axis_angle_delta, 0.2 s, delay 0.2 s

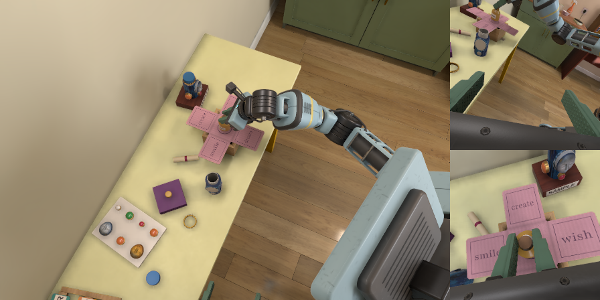R 675 -393 151, 61 -6 -79, -11 -99 0, 21. L 481 111 231, 0 -93 -36, -98 -7 19, 110. Camera 466 135 1179, 15 -37 -92, -95 -31 -3

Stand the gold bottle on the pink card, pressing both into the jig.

right position: 0.0 0.0 -1.9; gripper: 1.0
left position: 0.0 0.0 0.0
